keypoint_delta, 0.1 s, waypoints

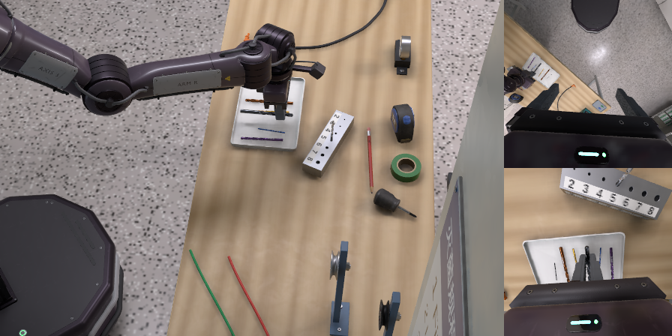R 23 1404 1188, 6 100 -1, -13 0 -99, 7. L -255 1020 1418, 0 100 0, -54 0 84, 110. Camera 2295, -2 80 59, 100 3 0

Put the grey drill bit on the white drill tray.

R501509500500500493502500507 L500500499500501500500500500
